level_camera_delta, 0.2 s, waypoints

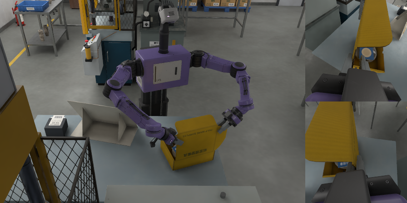R 164 1011 1089, 71 65 27, 38 -2 -93, 8. L 387 990 1175, -71 64 -28, -37 1 93, 26. Base. Camera 2047, 1 56 83, 100 -1 0

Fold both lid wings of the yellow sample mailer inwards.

R501500500500501500498 L556509519501500500500 B500500500
